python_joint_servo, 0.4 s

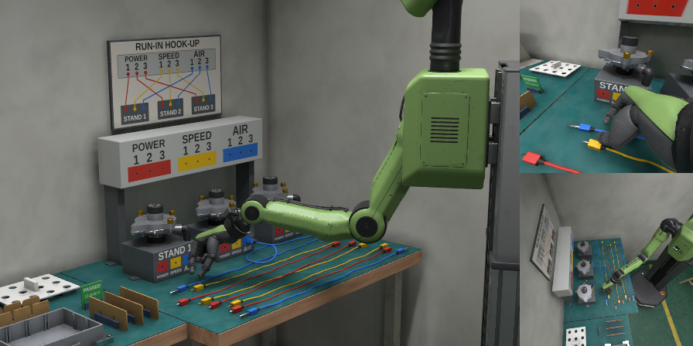R joints 21 0 79 -53 42, 649 -139 43, 27 40 -88, 84 -54 1, 8, tips 15 30 124, 15 63 125, 7 44 74, -10 40 66. Torso joints 714. Base. Camera 43 1784 733, 22 -95 -21, -98 -22 -1
arm.servo_j([0.361, 0.005, 1.372, -0.926, 0.735])
arm.gripper.move(0.008)
arm.move_thumb(0.015, 0.030, 0.124)
arm.move_index(0.015, 0.063, 0.125)
arm.move_middle(0.007, 0.044, 0.074)
arm.move_ring(-0.010, 0.040, 0.066)
torso.move(0.714)
base.move(0.000, 0.000, 0.000)

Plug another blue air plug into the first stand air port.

arm.servo_j([0.407, -0.022, 1.246, -0.833, 0.745])
arm.gripper.move(0.009)
arm.move_thumb(0.015, 0.031, 0.124)
arm.move_ring(-0.010, 0.040, 0.065)
